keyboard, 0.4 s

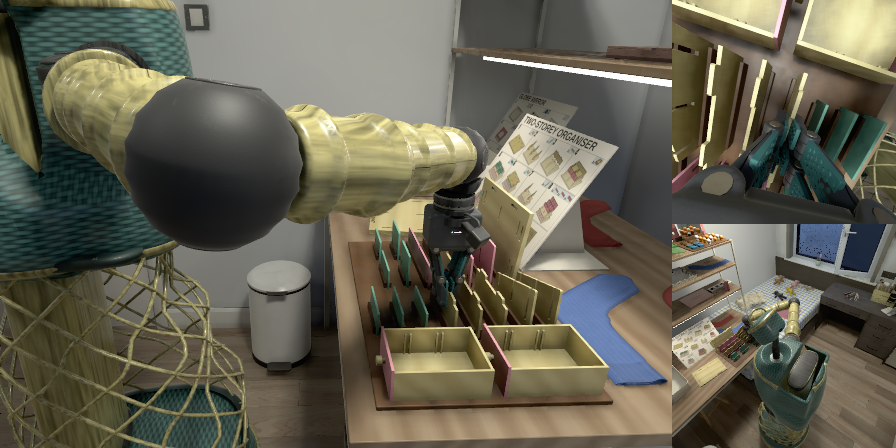R 186 398 707, 0 100 -1, -100 0 -5, 3. Base. Camera 460, 0 37 93, 100 -1 0

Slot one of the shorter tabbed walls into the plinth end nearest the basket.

> r35 w3 q2 x3
